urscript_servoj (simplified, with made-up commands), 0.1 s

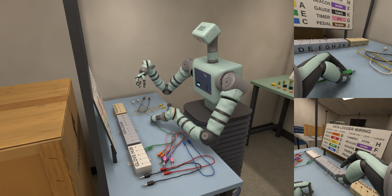R joints 26 32 24 124 113 -114 62, 437 -245 1058, 0 64 -77, 95 25 21, 14, tips 13 21 104, 13 58 105, 5 37 63. L joints 38 19 -63 105 18 -55 115, 391 -135 831, -6 -76 -65, -100 9 0, 2, tips 13 -29 105, 13 -49 106, 5 -37 62. Torso joints 248. Base. Camera 763 1023 1535, -25 -88 -40, -95 29 -5
right: servoj([0.4470, 0.5634, 0.4194, 2.1580, 1.9758, -1.9983, 1.0765])
right: rq_move(211)
right: set_thumb([0.013, 0.021, 0.104])
right: set_index([0.013, 0.058, 0.105])
right: set_middle([0.005, 0.037, 0.063])
left: servoj([0.6613, 0.3288, -1.1081, 1.8337, 0.3187, -0.9685, 2.0106])
left: rq_move(250)
left: set_thumb([0.013, -0.029, 0.105])
left: set_index([0.013, -0.049, 0.106])
left: set_middle([0.005, -0.037, 0.062])
set_torso([0.248])
set_base([0.000, 0.000, 0.0000])

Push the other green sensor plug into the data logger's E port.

right: rq_move(210)
right: set_thumb([0.013, 0.021, 0.105])
right: set_middle([0.005, 0.037, 0.062])
left: servoj([0.6642, 0.3290, -1.1043, 1.8425, 0.3277, -0.9801, 2.0108])
left: rq_move(255)
left: set_thumb([0.014, -0.041, 0.101])
left: set_index([0.015, -0.039, 0.102])
left: set_middle([0.005, -0.037, 0.059])
